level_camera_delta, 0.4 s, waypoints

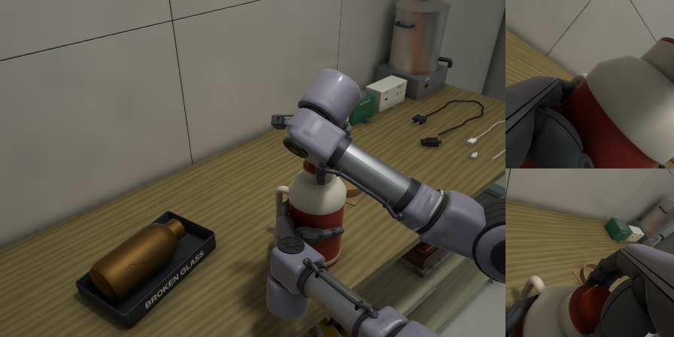R 107 476 706, 0 100 0, 16 0 99, 51, tips 6 13 123, 23 78 125, 5 79 125, -12 43 56, -28 40 51. L 110 598 701, 73 17 66, 67 1 -74, 96, tips 15 11 123, 27 -111 119, 5 -111 124, -17 -111 120, -40 -104 102. Base. Camera 1484, -2 56 83, 100 4 0

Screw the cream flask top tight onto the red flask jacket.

R501505499500511500485t522548484i498479495m500477493r500500500l500500500 L500500500500499500496t499467501i503521505m501522502r499512503l496507503 B500500500
